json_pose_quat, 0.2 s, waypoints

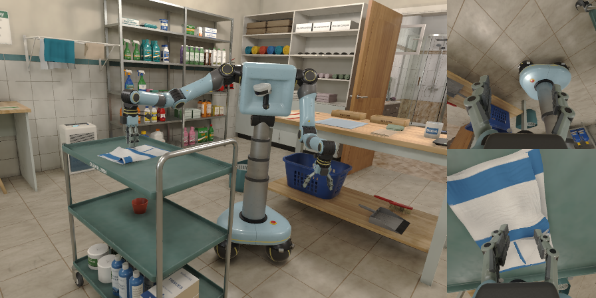R 428 -700 857, -1 -2 -100, -75 -66 2, 49. L 450 241 686, -23 0 -97, 0 -100 0, 104. Camera 1790 -269 1233, -96 2 -27, 0 100 6
{"right": {"position": [0.428, -0.700, 0.857], "rotation": [0.013, 0.910, -0.414, 0.000], "gripper": 0.049}, "left": {"position": [0.450, 0.241, 0.686], "rotation": [0.001, -0.993, 0.000, 0.117], "gripper": 0.104}}

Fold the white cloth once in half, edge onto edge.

{"right": {"position": [0.430, -0.685, 0.855], "rotation": [0.008, 0.877, -0.481, -0.004], "gripper": 0.036}}
